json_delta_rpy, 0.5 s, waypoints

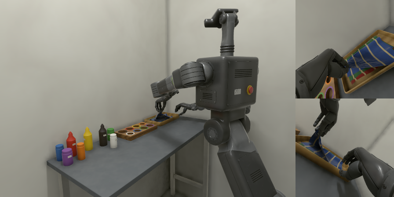R 598 -221 72, 61 25 -75, 69 29 66, 26, tips 15 26 125, 21 67 126, 4 67 125, -13 67 122, -28 69 109. L 620 -51 110, 11 3 -99, -96 -26 -11, 0, tips 14 -40 124, 22 -51 126, 4 -49 124, -12 -50 121, -27 -49 109. Base. Camera -572 827 448, 84 -53 -16, -54 -84 -3

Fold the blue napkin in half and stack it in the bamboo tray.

{"right": {"position": {"x": -7.4, "y": -8.8, "z": 18.2}, "rotation": {"roll": -1.0, "pitch": 2.5, "yaw": -1.1}, "grip": 0.33, "thumb": {"thumb_x": 0.0, "thumb_y": -3.4, "thumb_z": 0.0}, "index": {"index_x": 0.0, "index_y": 3.6, "index_z": 0.0}, "middle": {"middle_x": 0.0, "middle_y": 3.7, "middle_z": 0.0}, "ring": {"ring_x": 0.0, "ring_y": 3.7, "ring_z": 0.0}, "little": {"little_x": 0.0, "little_y": 3.6, "little_z": 0.0}}, "left": {"position": {"x": 24.5, "y": 11.9, "z": 22.4}, "rotation": {"roll": 1.8, "pitch": -6.2, "yaw": -2.2}, "thumb": {"thumb_x": 2.4, "thumb_y": -16.0, "thumb_z": -6.5}, "index": {"index_x": -2.1, "index_y": 12.1, "index_z": -4.8}, "middle": {"middle_x": 0.4, "middle_y": 3.0, "middle_z": -1.5}, "ring": {"ring_x": -0.8, "ring_y": -0.5, "ring_z": 1.4}, "little": {"little_x": 0.1, "little_y": -0.6, "little_z": -0.1}}, "base": {"forward": 0.0, "left": 0.1, "turn_left": 0.0}}
